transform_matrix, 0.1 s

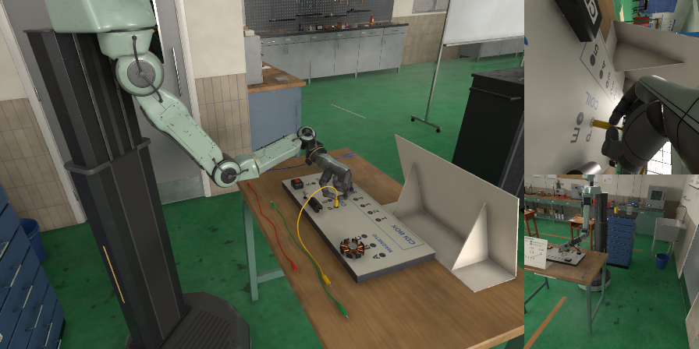R 556 312 65, 19 -74 -65, 97 24 1, 0, tips 21 45 128, 24 67 131, 8 52 80, -14 49 71. Base. Camera 759 -650 700, -40 78 -48, 90 43 -5
matrix: -0.148 0.971 0.189 0.556 0.628 0.240 -0.740 0.312 -0.764 0.009 -0.645 0.065; gripper: 0.000; thumb: 0.021 0.045 0.128; index: 0.024 0.067 0.131; middle: 0.008 0.052 0.080; ring: -0.014 0.049 0.071
base: 0.000 0.000 0.000

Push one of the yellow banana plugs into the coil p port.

matrix: -0.154 0.971 0.184 0.555 0.625 0.240 -0.743 0.311 -0.765 0.001 -0.644 0.052; thumb: 0.025 0.062 0.118; index: 0.028 0.049 0.119; middle: 0.008 0.052 0.078; ring: -0.014 0.050 0.068
